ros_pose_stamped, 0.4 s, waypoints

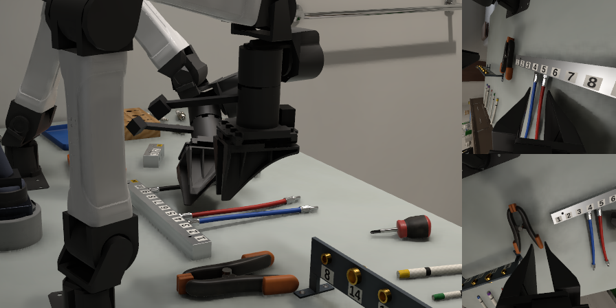R 266 -210 919, -2 0 -100, 8 100 0, 21. L 284 -21 845, -16 -77 -62, -7 64 -77, 30. Camera -97 -1124 1278, 36 88 -30, 93 -37 2
right_pose: {position: {x: 0.2664, y: -0.2101, z: 0.9195}, orientation: {x: -0.039, y: -0.999, z: 0.000, w: 0.009}}
right_gripper: {position: 0.0209}
left_pose: {position: {x: 0.2839, y: -0.0212, z: 0.8446}, orientation: {x: -0.002, y: -0.901, z: 0.425, w: 0.086}}
left_gripper: {position: 0.0302}

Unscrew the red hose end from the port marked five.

right_pose: {position: {x: 0.2664, y: -0.2100, z: 0.9195}, orientation: {x: -0.039, y: -0.999, z: 0.000, w: 0.009}}
right_gripper: {position: 0.0210}
left_pose: {position: {x: 0.2739, y: -0.0325, z: 0.8244}, orientation: {x: -0.014, y: -0.898, z: 0.429, w: 0.094}}
